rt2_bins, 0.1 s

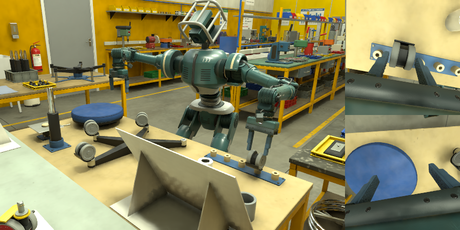R 342 -398 209, 0 0 -100, 0 100 0, 110. L 519 492 115, 20 -3 -98, -17 -99 0, 58. Base. Camera 1502 742 556, -80 -52 -30, -55 84 1

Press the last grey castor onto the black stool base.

0 128 128 128 128 128 128 0 128 128 119 128 128 128 120 128 128 128
